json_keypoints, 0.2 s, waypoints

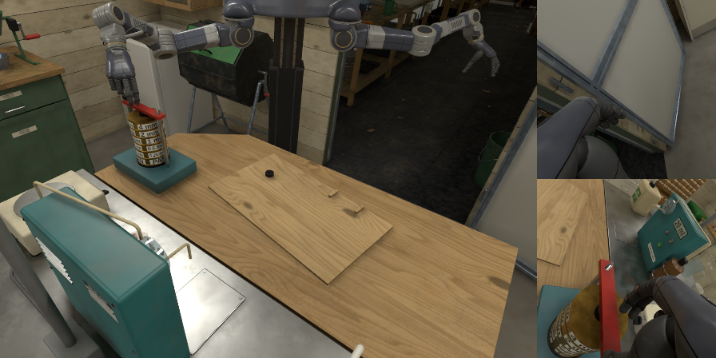R 543 -496 1144, 0 0 -100, 92 40 0, 49, tips 19 12 125, 23 76 125, 6 77 125, -10 41 65, -22 39 58. L 4 855 1068, 0 0 -100, -27 -96 0, 96, tips 15 12 123, 21 -106 124, 4 -106 125, -13 -107 122, -28 -104 102. Base. Camera 1525 -70 1593, -79 0 -61, -2 100 2
{"right": {"points": [542.5, -496.0, 1264.0, 511.1, -510.3, 1144.0, 574.2, -482.6, 1143.9], "thumb": [19.4, 12.4, 124.7], "index": [23.3, 75.8, 125.0], "middle": [5.8, 76.8, 125.4], "ring": [-9.7, 40.8, 65.3], "little": [-21.8, 39.4, 58.5]}, "left": {"points": [4.1, 855.1, 1188.0, -11.3, 799.1, 1068.0, 19.9, 910.9, 1068.0], "thumb": [15.1, 12.0, 123.1], "index": [21.1, -105.7, 124.2], "middle": [4.0, -106.2, 125.3], "ring": [-12.5, -106.9, 121.5], "little": [-28.1, -104.4, 102.2]}, "base": [0.0, 0.0, 0.000]}

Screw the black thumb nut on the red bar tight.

{"right": {"points": [556.5, -505.5, 1264.0, 528.5, -518.5, 1144.1, 584.7, -493.7, 1144.0], "thumb": [14.0, 20.5, 124.2], "index": [23.3, 76.3, 125.0], "middle": [5.8, 77.5, 125.0], "little": [-20.7, 39.5, 59.3]}, "left": {"points": [4.8, 855.0, 1188.4, -10.7, 799.1, 1068.4, 20.5, 910.8, 1068.4]}, "base": [0.0, -0.3, 0.000]}
